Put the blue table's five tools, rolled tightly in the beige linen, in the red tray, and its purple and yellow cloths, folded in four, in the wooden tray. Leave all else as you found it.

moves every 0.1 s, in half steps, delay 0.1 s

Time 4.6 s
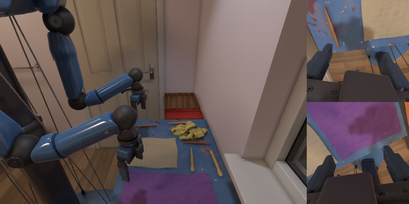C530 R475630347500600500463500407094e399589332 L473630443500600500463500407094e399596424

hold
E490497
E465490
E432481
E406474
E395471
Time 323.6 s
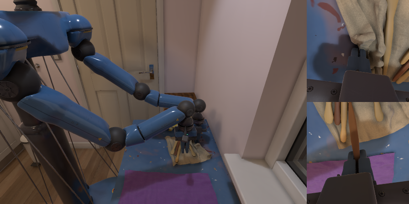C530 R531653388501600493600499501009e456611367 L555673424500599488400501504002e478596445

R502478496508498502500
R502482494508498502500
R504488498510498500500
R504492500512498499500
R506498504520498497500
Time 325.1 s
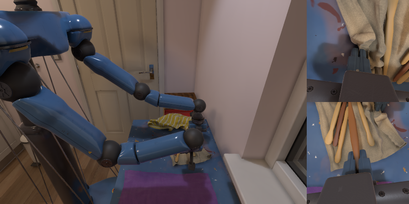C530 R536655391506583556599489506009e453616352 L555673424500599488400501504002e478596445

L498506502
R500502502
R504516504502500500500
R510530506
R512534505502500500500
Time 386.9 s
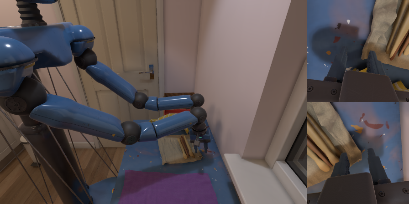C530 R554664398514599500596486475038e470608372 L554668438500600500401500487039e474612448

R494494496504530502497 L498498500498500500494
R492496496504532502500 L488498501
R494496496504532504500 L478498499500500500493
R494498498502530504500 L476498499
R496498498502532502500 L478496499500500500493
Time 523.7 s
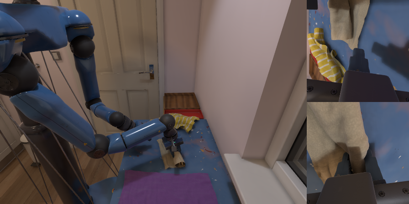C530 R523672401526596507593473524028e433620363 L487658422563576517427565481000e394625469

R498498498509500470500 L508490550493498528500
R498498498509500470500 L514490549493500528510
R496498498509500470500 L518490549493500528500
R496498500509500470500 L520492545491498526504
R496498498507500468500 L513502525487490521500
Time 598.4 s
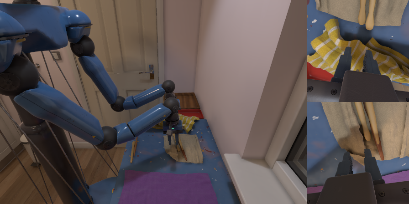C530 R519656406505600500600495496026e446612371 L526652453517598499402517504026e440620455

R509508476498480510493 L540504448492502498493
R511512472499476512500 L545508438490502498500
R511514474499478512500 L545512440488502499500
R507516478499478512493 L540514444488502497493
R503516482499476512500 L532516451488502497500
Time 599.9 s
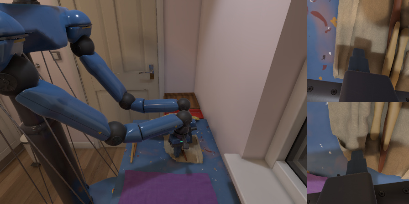C530 R522671397487599495594514532000e456606370 L545670421519597482402520504000e456612447

L500512498
L498510500
L498508500
L498508500
hold
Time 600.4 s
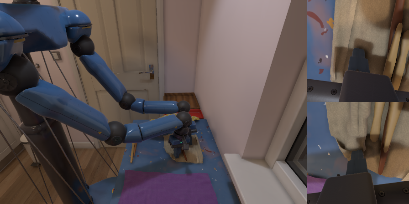C530 R522671397487599495594514532000e456606370 L545672420519596482402520504000e456612447

hold
hold
R500504500
R500506500
R498506500
R498506500
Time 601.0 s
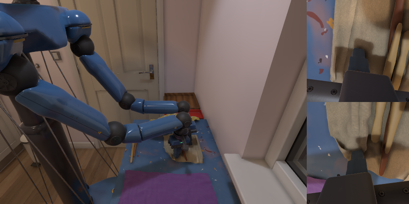C530 R521672397487599495594514532000e455606370 L545672420520596483402521504000e456612447

R496504498
R492502496
R488502495
R484502495
R480502493
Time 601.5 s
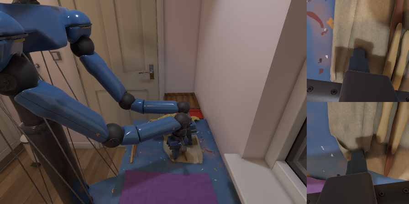C530 R518673396487599496594514532000e452609369 L545672420520597482402520504000e456612447

R478502493
R478502493
R478502493
R480502493
R482502493
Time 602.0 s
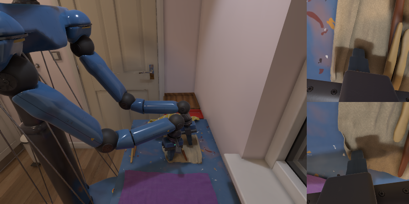C530 R512673394487599496594514532000e446613367 L545672420520596482402520504000e456612447

R482502493
R480502493
R480502493
R480502493
R478502491
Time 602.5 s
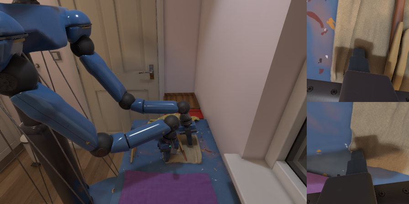C530 R507673392487599496594513532000e440617364 L545672420520596482402520504000e456612447

R478502491
R478502493
R478502493
R478502491
R478502493
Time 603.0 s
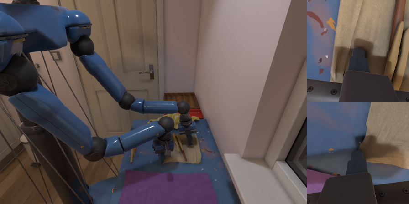C530 R500673390487599496594514532000e434620362 L545672420520596482402520504000e456612447

R486504495
hold
hold
hold
R500494500 L502496500498500498500
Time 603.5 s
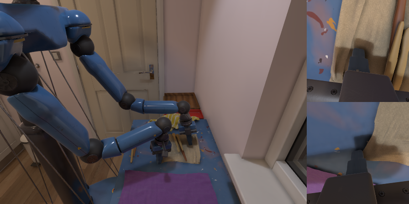C530 R498673389487599496594514532000e433621361 L545672420520596482402521504000e456612447

R498484498 L504484500496500494500
R498482500 L508478498494502492500
R500486502502502500500 L510482496496502494500
R503490512510512500500 L520490493498500496500
R505494524518522499500 L531496487
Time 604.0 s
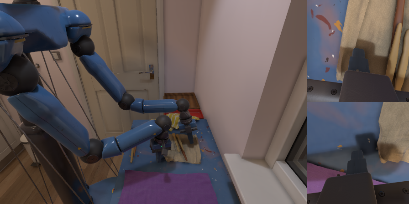C530 R498669390487599499595513528000e432621361 L548668420524595479403526504000e456612447

R510498538522524499500 L535500484
R514498549524526499500 L533500485
R515496557524526499500 L526504491
R513496560524526499500 L516506495
R510496556524526497500 L508508498
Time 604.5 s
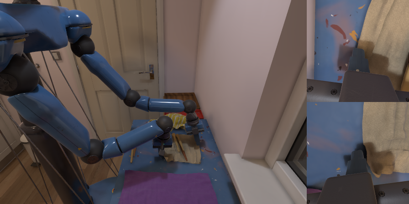C530 R502669404491597524599508506000e433620361 L556670416524595479403525504000e464606445

R510498548522524497500 L504510498
R508500538514514499500 L502512500
R507502530 L500512500
R505504526 L500508500
R503508524 L500508502
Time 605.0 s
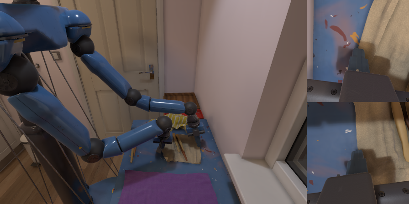C530 R504669415495594535600507496000e434620362 L557672416524595479403526504000e465605444

R503508518
R502508510
R504510504
R502510502
R502508500
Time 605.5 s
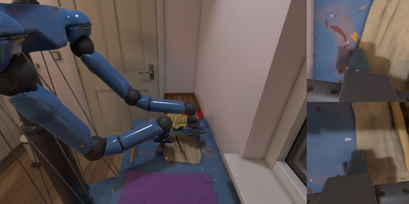C530 R504672417495594535600507496000e435619364 L557672416524595479403526504000e465604444

R500506500
R502504500
R500502500
R492502500
R486502501
R482502501
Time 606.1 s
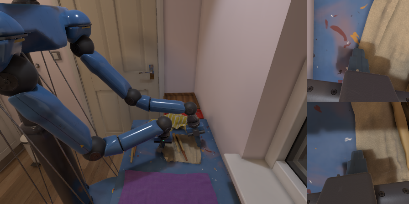C530 R503672417495594535600507496000e433620363 L557672416525595479403526504000e465604445

R482502501
R482502501
R484502501
R484502501
R484502501
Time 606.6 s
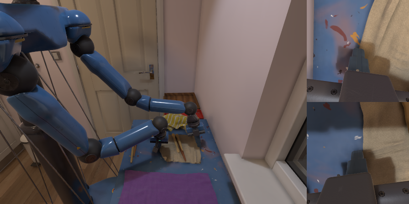C530 R498672417495594535600507496000e429622362 L557672416524595479403526504000e465604445

R486502501
R488500503
R488496501
R490490498
R492484498
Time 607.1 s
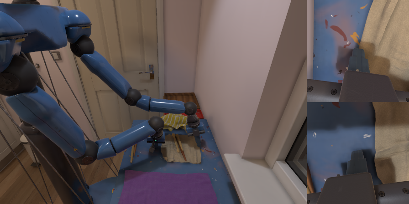C530 R494671417495594535600507496000e426623361 L557672416525595479403526504000e465604445

R492482498
R494488498
hold
hold
hold
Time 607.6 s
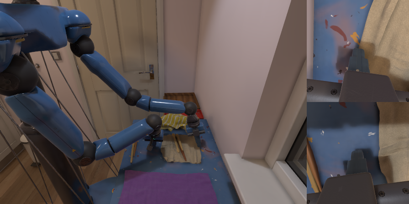C530 R492668417495594535600507496000e425623360 L557672416525595479403526504000e465604445

hold
hold
R504500502
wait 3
R517490479492500496500 L498496502
R534478458484500493500 L496484502
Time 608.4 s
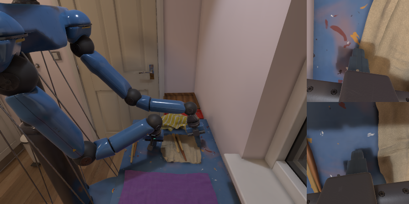C530 R493668417495594534600507496000e426623361 L557672416524595479403526504000e465605445

R542476454482500493500 L496478502
R542480456482498493500 L492476504
R544488456484496493500 L487474515506498504500
R548492456486494495500 L481474525510494508507
R552496458486492497500 L474476539512492507500
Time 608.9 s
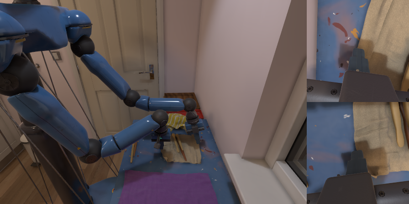C530 R505663404501598518600499498000e434620362 L555665419523596482403524503000e463607445

R556496460486490497500 L466476552514492507500
R556496462486490495500 L463476560514494507500
R556496462486492495500 L459480562512494509504
R555498466486492495500 L456486558512492509500
R553500468488492497500 L458490552512492509500
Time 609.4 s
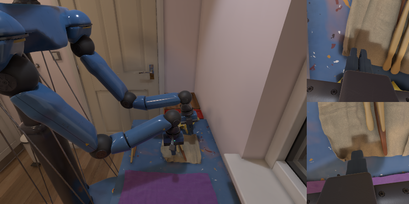C530 R521662393504600505600496507000e445615364 L544659434516599495401516499006e456612449

R547504472492492496500 L460496544508494510500
R543508476498492494500 L464502536503494512503
R541514478500492494500 L461510530501494512500
R537518482500492496500 L461512528501494512500
R522512491500494496500 L459516526499494512500
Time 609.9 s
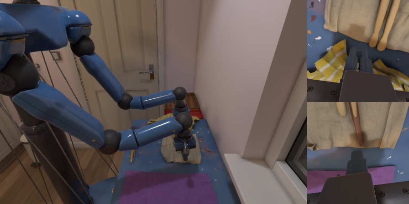C530 R534665386507600501599493515000e453610363 L533660444506600501400507493008e451615452

L463518522499496512500
R498498500 L477512513500498508500
L492504502500498502505
hold
hold
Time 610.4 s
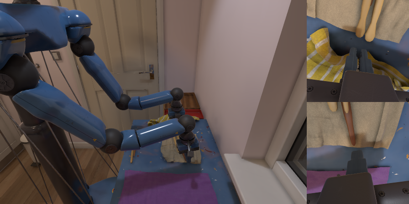C530 R535666385509600501598491517000e453610363 L527663448500600500401500490009e448617454

L500500500
R500500500 L500500500500500500497
hold
hold
hold
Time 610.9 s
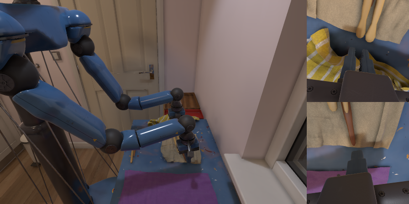C530 R535666385509600501598491517000e453610363 L527663448500600500401500490010e448617454

hold
hold
hold
R498498500
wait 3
R500510500500500504500 L494512502
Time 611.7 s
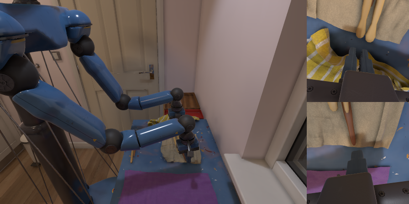C530 R535666385509600501598491517000e453610363 L527663448500600500401500490010e448617454

R500520498500500506500 L490526504
R500518498500500506500 L492528504
R498516500498500506500 L494522504
R500514500498500506500 L494520502
R500512500 L496518500
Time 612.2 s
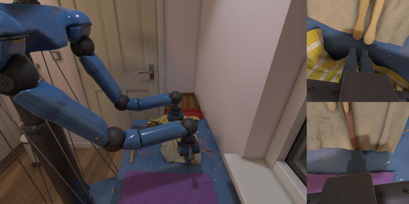C530 R535671385503600500599497517000e457607363 L525670449500600500401500490010e446618454

R500508500500500504500 L498512500
R498506500 L500508500
R500502504500500502500
R498502508 L500500498
R499498514
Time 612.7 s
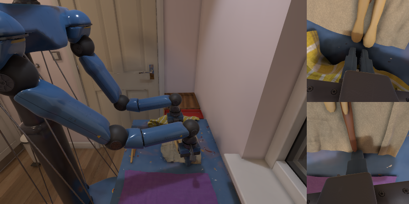C530 R535673385500600500599500517000e458606364 L525672449500600500401500490010e446618454

R495500516 L500500496
R495500518 L500500496
R497500518 L500498496
R499498514
R498500508
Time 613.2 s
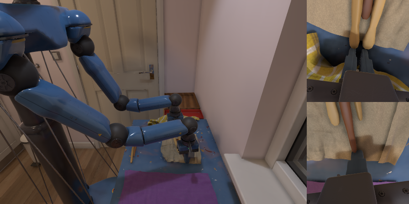C530 R534673390500600500599500517000e458605366 L525672448500600500401500490010e446618454

R498500504 L500500500
R498502502 L500500498
R498504500 L501500486
R500504500 L503500474
L503500470
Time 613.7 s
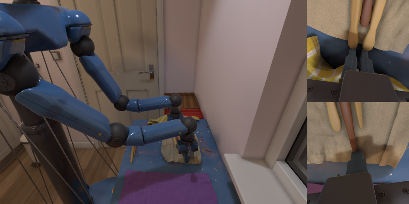C530 R534673391500600500599500517000e458605366 L526672444500600500401500490010e446618453

L503500474
L503500478
R500502500 L501500482
L501498484
L501498488
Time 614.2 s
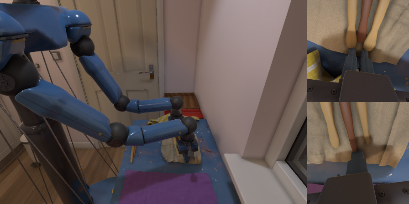C530 R534673391500600500599500517000e458605366 L526672439500600500401500490010e447617451

L502500494
L502500496
L500498500
L500494504
L500490508
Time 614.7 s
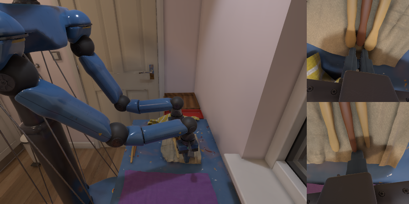C530 R534673391500600500599500517000e458605367 L526671439500600500401500490010e448617450

L498488510
L499482514500502500500
L499472516500504500500
L497462520500506500500
L495460522
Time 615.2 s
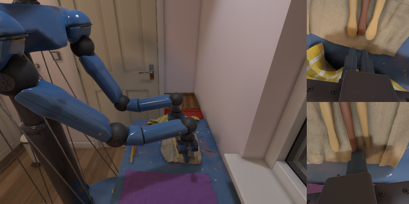C530 R534673391500600500599500517000e458605367 L526664443500600500400500492010e447617452

L497474514500502502500
hold
hold
hold
L500500500
hold
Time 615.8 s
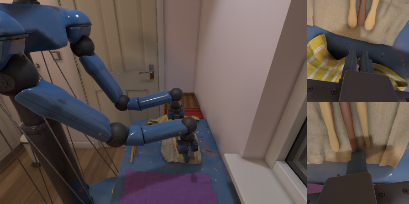C530 R534673391500600500599500517000e458605367 L525661445499600500400499493010e448617452

R500496498 L500500500500500500506
R498488498 L502498496
R500480498 L502496490500502500513
R498476496 L501496486
R488476493500502500500 L501498484500502500513
R470476491500504498500 L503500480
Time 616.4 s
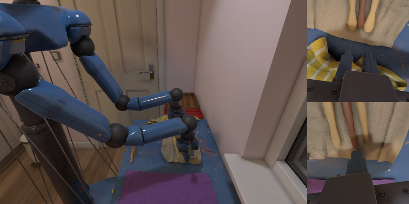C530 R534669390500600500599500517000e456607366 L526661442499600500400499494029e448617451

R443476488500506498500 L505500472500502498515
R415476486500506498500 L504500458
R399480484500506498500 L504502446500500500517
R395486485500506498500 L505504432
R397492488500506498500 L507506432500502500517
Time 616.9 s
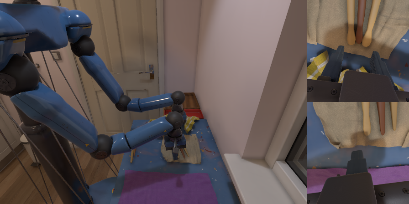C530 R513663386503600500599497511000e435620360 L527661431500600500400500495061e451615446

R404498492 L507508440
R406502492500504500500 L506510454500502500500
R402504494500506500500 L503514468
R402506496500506500500 L501518478
R408506496500504500500 L501522486
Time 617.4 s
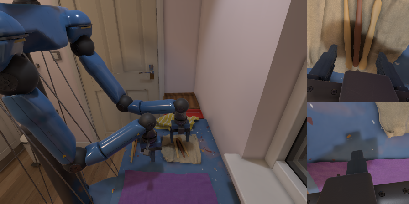C530 R486662384505600500600495506000e410626352 L529665417499600501400499497076e453612441

R420506497500504500500 L500518492
R434508499500504500500 L500508496
R448510500
R460510502500502502500
R470512503500502504500 L500500502
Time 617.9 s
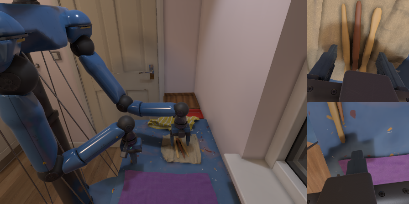C530 R467664384506600500600494503000e396626345 L529668416499600501400499497076e453612441

R478516505500500504500
R486512503
R494506500
hold
hold
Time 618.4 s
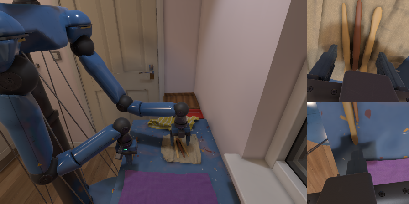C530 R463667384504600500600496503000e394626343 L529668416500600500400500497076e453612441

hold
R500508500500500502500 L500510500
R500518498 L502520500
R500520498500500502500 L502520500
R498518498500500504500 L502514500500500500494
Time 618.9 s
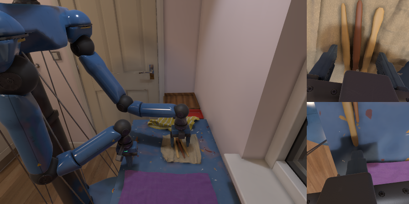C530 R463671384502600500600498503000e394626343 L529671416499600500400499497076e454612441

R498514500 L504508500500502500500
R500510500500500502500 L504502500500504500493
R500504504 L504500500500504500500
R500500508 L504500500500504500500
R499500512 L504498500500504500493
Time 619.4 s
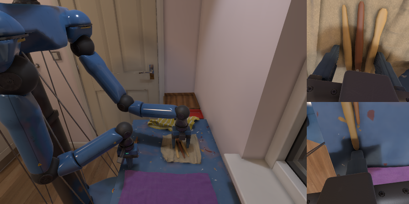C530 R462673385500600500600500503000e395626344 L530672416499600501400499500069e455611441

R499500518 L504498500500504500500
R499498524 L506500500500504500493
R499498526 L506500500500504498500
R499500526 L504498500500506500493
R499500524 L502500500500506500500
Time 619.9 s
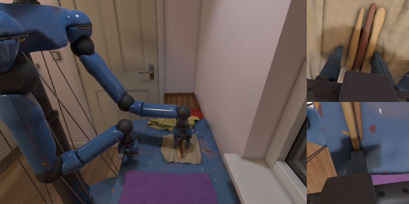C530 R462673391500600500600500503000e398626345 L532672416499600501400499505048e456611440

R499498522 L502500500500504500493
R499500520 L500500500500504500500
R499500516
R500498510
R500490502
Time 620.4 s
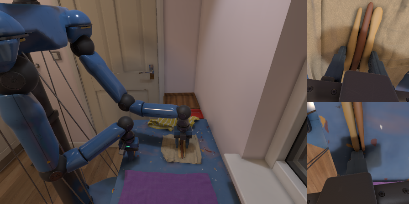C530 R462673396500600500600500503000e400626347 L532672416500600500400500507045e456610440

R500482496 L500498500500500500510
R502478494500500498500 L500498500500500500507
R502478498500500498515 L500496500
R500482508500500498500 L500488500
R501488520500500498529 L500480502
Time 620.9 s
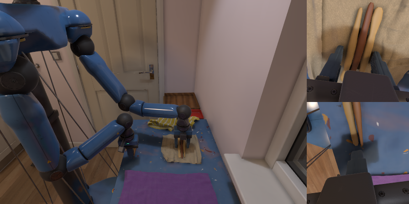C530 R462667396502600500600498503000e401627347 L532671416500600500400500507054e456610440

R504492538500502500500 L498474502
R504494554500502500540 L498470506500500500496
R503496570500502500528 L501472520500500498500
R503496574 L502474538500500496496
R502496548 L503476560500500496500
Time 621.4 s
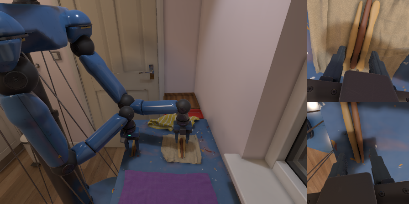C530 R464666413502600500600498501044e409626355 L532663422502600500400502507044e455612442

R501498516 L501478574500500496496
L501478576500500496500
L505478572500500496495
L513480562500500494500
L522482551500500490495
